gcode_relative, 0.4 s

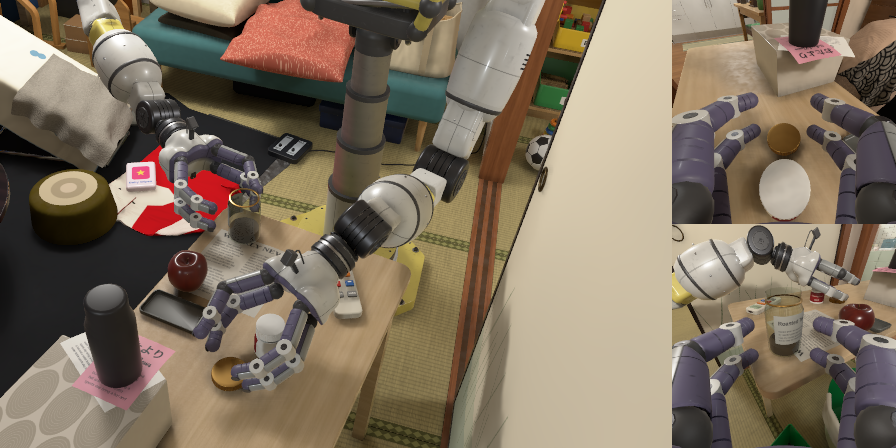R 626 -62 53, 41 90 -17, 91 -42 0, 93, tips 30 -60 234, 29 59 234, -29 59 234, -29 -59 234. L 989 164 65, 86 -34 -38, -36 -93 0, 83, tips 30 55 234, 29 -54 234, -29 -55 234, -29 54 234. Camera 1573 559 986, -71 -27 -65, -43 90 9

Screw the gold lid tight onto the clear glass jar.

T1 G91 G1 X13.9 Y29.7 Z-2.5 A0.0 B0.0 C0.0 S93.9
T2 G91 G1 X1.8 Y-1.0 Z-16.9 A-0.1 B-0.2 C0.1 S83.5
